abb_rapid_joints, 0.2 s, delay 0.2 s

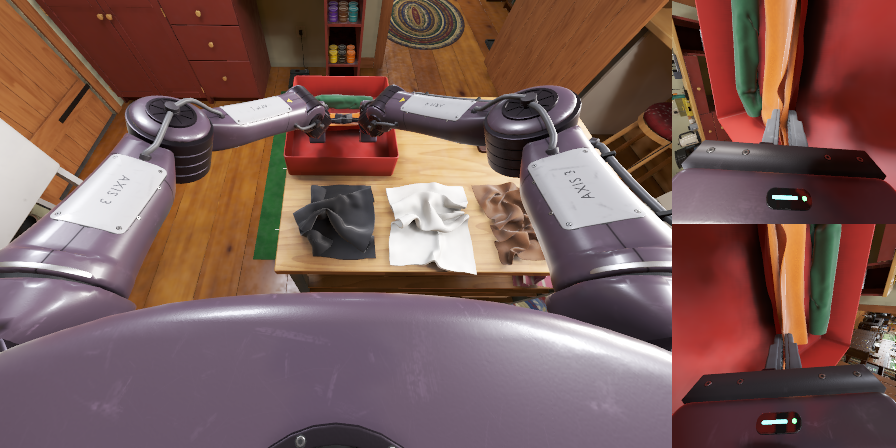R joints 84 9 -121 49 -28 -18 44, 770 -88 45, 73 1 -69, 69 1 73, 3. L joints 81 3 -116 44 -32 -22 44, 768 63 45, 73 2 -68, -68 -2 -73, 11. Torso joints 714. Base. Head 0 63. Camera 111 10 606, 46 -1 -89, 0 -100 1
T_ROB_R: MoveAbsJ [84.1,9.2,-120.8,49.3,-28.2,-18.0,43.9], vmax, fine, tool0;
T_ROB_R: g_MoveTo 3.0;
T_ROB_L: MoveAbsJ [81.4,3.2,-116.0,43.8,-32.4,-22.2,43.7], vmax, fine, tool0;
T_ROB_L: g_MoveTo 11.2;
Set_torso [714.0];
Set_base [0.0,0.0,0.0];
Set_head [0.0,63.0];

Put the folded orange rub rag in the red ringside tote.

T_ROB_R: MoveAbsJ [84.2,8.6,-119.3,47.9,-32.6,-14.4,43.7], vmax, fine, tool0;
T_ROB_R: g_MoveTo 36.0;
T_ROB_L: MoveAbsJ [81.6,2.3,-113.9,41.7,-37.5,-18.2,43.2], vmax, fine, tool0;
T_ROB_L: g_MoveTo 36.2;
Set_base [0.1,0.0,0.0];
